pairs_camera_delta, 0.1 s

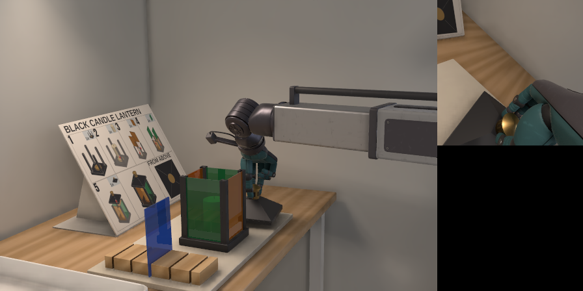R 88 113 1413, 2 98 19, 36 -18 91, 21, tips 16 25 122, 24 61 122, 6 60 123, -8 29 69, -16 30 59. Camera 1256, -2 -98 -20

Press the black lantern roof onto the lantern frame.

position x=+0 y=-40 z=-7 rotation rx=+0.1 ry=+0.0 rz=+0.0 grip=-15 thumb thumb_x=+1 thumb_y=+22 thumb_z=-7 index index_x=-1 index_y=-8 index_z=-2 middle middle_x=+0 middle_y=-10 middle_z=-3 ring ring_x=+0 ring_y=-1 ring_z=-4 little little_x=+0 little_y=+1 little_z=-2
